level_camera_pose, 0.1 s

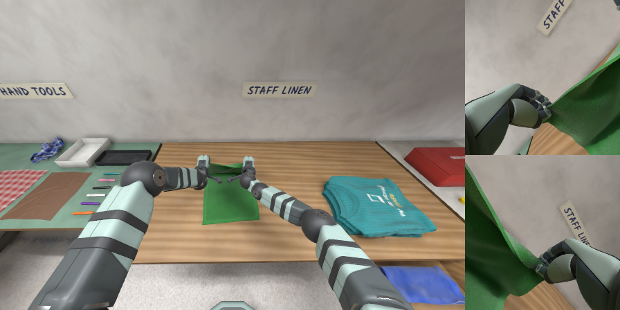R 78 612 596, 11 82 56, 8 -57 82, 0, tips 13 39 102, 15 51 106, 2 48 105, -11 43 102. L -134 595 591, -3 79 61, 3 61 -79, 0, tips 16 -37 103, 22 -47 105, 4 -46 105, -11 -41 102. Base. Head 0 42. Camera 1535, 0 67 74, 100 0 0
R520653399511582556508443582000t500500500i500500500m500500500r500500500 L467649398497579561503561421000t500500500i500500500m500500500r500500500 B500500500 E500500

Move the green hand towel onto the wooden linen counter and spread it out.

R520657397509584553506447584000t504520488i501480492m501492496 L467653394496580560504560420000t500477488i494515493m500508496
